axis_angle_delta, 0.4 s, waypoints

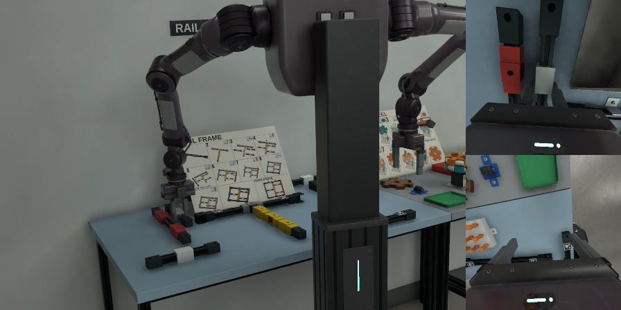R 298 -388 151, 0 0 -100, -99 -17 0, 110. L 461 388 18, 0 0 -100, 25 -97 0, 30. Base. Camera -1293 496 602, 96 -17 -21, -19 -98 -6

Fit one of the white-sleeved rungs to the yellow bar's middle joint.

right position: 0.0 0.0 0.0; rotation: 0.18 -0.98 -0.03 0.1
left position: 0.0 0.1 2.1; gripper: 0.0
base: 0.0 0.0 0.0
